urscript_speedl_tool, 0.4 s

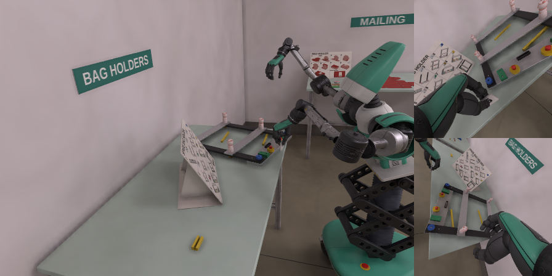R 406 398 1853, 0 100 -1, -87 -1 -49, 45, tips 15 17 124, 21 76 125, 4 76 125, -13 77 122, -28 79 109. L 322 607 1320, 0 100 -1, 87 0 -49, 0, tips 16 -39 125, 24 -54 125, 8 -53 126, -10 -43 56, -22 -42 51. Base. Camera 753, -3 39 92, 100 8 0

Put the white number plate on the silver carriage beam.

speedl(in_tool([0.000, 0.000, 0.000, 0.00, 0.00, 0.00]), a=5) # right
rq_move(137) # right
set_thumb([0.000, 0.000, 0.000]) # right
set_index([0.000, 0.000, 0.000]) # right
set_middle([0.000, 0.000, 0.000]) # right
set_ring([0.000, 0.000, 0.000]) # right
set_little([0.000, 0.000, 0.000]) # right
speedl(in_tool([0.195, -0.136, 0.026, 0.00, 0.00, 0.07]), a=5) # left
rq_move(255) # left
set_thumb([0.000, 0.000, 0.000]) # left
set_index([0.000, 0.000, 0.000]) # left
set_middle([0.000, 0.000, 0.000]) # left
set_ring([0.000, 0.000, 0.000]) # left
set_little([0.000, 0.000, 0.000]) # left
set_base([0.000, 0.000, 0.000])
